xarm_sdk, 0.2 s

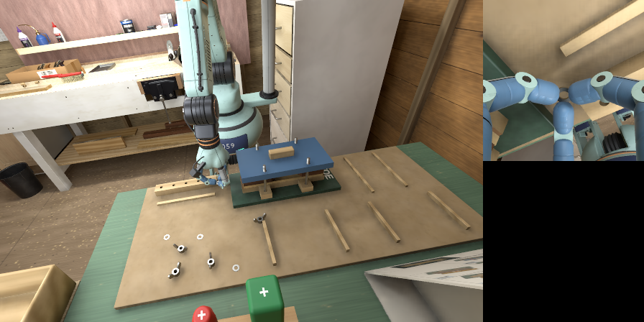R 374 -65 35, 0 0 -100, -89 -46 0, 10, tips 0 -13 132, 12 7 132, -11 6 132. Base. Camera 918 -15 522, -79 4 -61, 14 98 -11
arm.set_servo_cartesian([374.3, -64.7, 34.5, -179.8, 0.0, -62.4])
arm.set_gripper_position(59)
arm.move_thumb(0.0, -12.9, 132.2)
arm.move_index(11.7, 6.7, 132.2)
arm.move_middle(-10.8, 6.2, 132.3)
base.move(0.0, 0.0, 0.0)

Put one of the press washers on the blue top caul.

arm.set_servo_cartesian([374.5, -64.8, 76.4, -179.8, 0.0, -62.3])
arm.set_gripper_position(0)
arm.move_thumb(0.0, -9.6, 130.1)
arm.move_index(7.6, 4.6, 129.5)
arm.move_middle(-6.8, 3.4, 129.1)
base.move(0.0, 0.2, 0.0)
